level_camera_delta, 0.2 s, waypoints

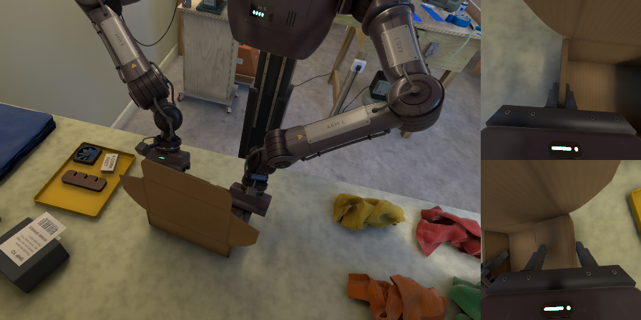R -120 659 456, 2 87 -49, -91 22 36, 60. L 81 711 385, -20 84 -51, -93 0 36, 9. Base. Camera 741, 9 74 67, 99 -12 0

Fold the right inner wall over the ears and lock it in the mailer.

R502516500498501522496 L501508501500500500491 B500500500
